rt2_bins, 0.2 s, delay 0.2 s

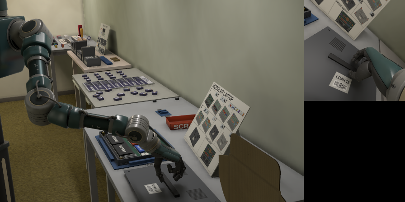R 7 -710 49, 0 0 -100, 67 -74 0, 33, tips 15 23 124, 24 71 125, 6 70 126, -10 41 66, -21 39 60. Base. Camera -1198 -1247 704, 86 42 -28, 43 -90 -4

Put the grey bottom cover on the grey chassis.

0 128 128 125 128 128 128 206 128 130 128 128 126 128 128 126 128 128 128 128 128 128 128 128 128 128
